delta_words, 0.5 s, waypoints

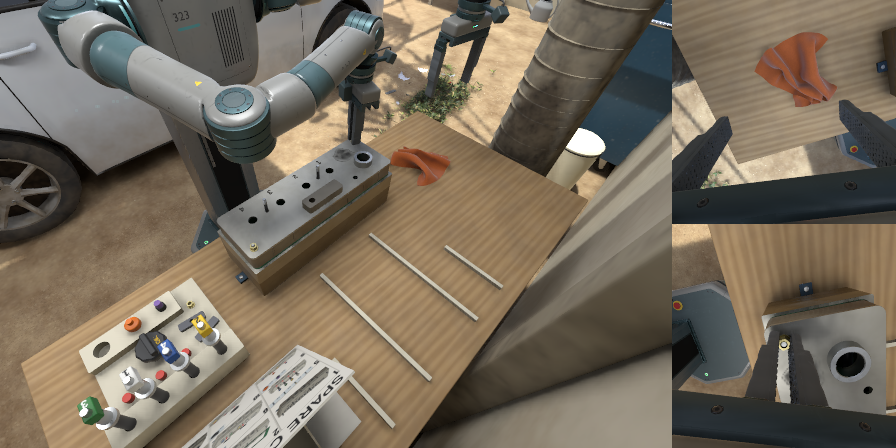R 57 530 707, -1 100 0, 41 0 -91, 12. L 315 443 829, 0 100 0, -83 0 -56, 128. Base. Camera 1482, 1 79 61, 100 -1 0

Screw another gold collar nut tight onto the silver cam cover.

R down 2 cw 69 close 12 L right 1 B500500500
